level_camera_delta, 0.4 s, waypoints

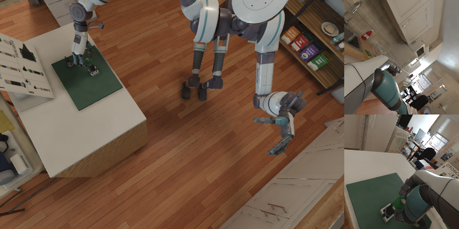R -394 927 642, -1 100 0, -39 0 -92, 45, tips 21 25 153, 30 91 155, 6 90 155. L 477 711 168, -96 5 -27, -26 11 96, 119, tips 21 13 152, 30 -130 154, 6 -130 154. Base. Camera 1070, 10 94 33, 99 -11 0

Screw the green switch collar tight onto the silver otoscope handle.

R499502500500415500499t500500500i500500500m500500500 L499500500 B500500500
